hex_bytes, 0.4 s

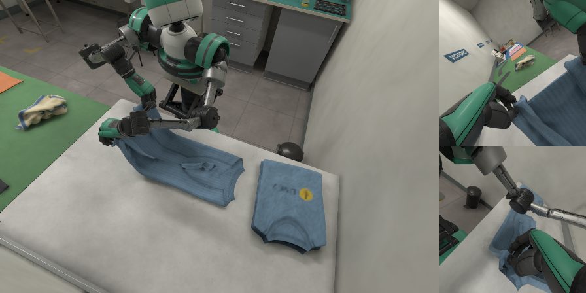R -266 630 678, -9 99 5, 91 11 -39, 0, tips 16 45 121, 22 59 125, 4 57 125, -13 53 122, -28 55 109. L -339 635 475, -23 97 8, 92 25 -32, 0, tips 18 -48 121, 23 -63 126, 4 -60 126, -13 -54 122, -28 -56 109. Base. Camera 856, 6 81 58, 100 -7 0

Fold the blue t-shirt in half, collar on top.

8078427CE800800800FFF8008008008008008008008008008008008008008008008008407BD80B800807FFF800800800800800800800800800800800800800800800800800800
